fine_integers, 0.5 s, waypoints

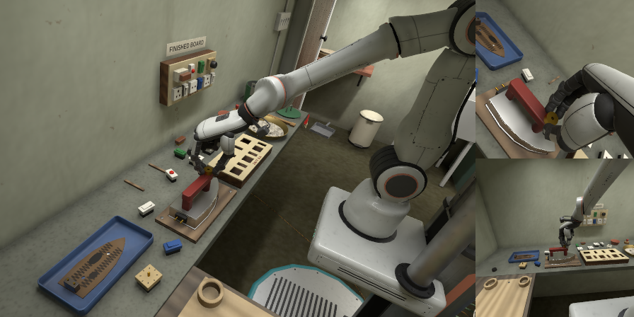R 535 125 137, 0 0 -100, 94 33 0, 18, tips 21 47 176, 34 87 178, 9 87 177, -14 57 87, -30 57 78. Camera 256 733 642, 26 -79 -56, -89 -41 17
53483,12515,13743,-18157,-25601,-43,1816,2121,4743,17554,3354,8715,17780,879,8663,17702,-1387,5690,8700,-2977,5727,7821

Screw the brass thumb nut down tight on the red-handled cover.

53492,12520,13786,-20857,-23454,1,318,2369,6572,16927,3161,7654,17445,848,7793,17340,-1375,5849,8125,-2988,5884,7374
